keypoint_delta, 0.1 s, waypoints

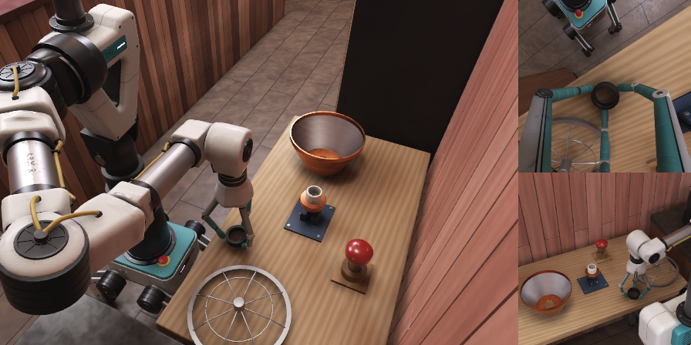R -52 776 554, 0 100 0, 100 0 5, 55, tips 0 -33 198, 30 18 199, -30 17 199. Camera 793, 0 71 70, 100 0 0

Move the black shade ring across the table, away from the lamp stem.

R503449503485500487513500512t500490501i508504500m492504500
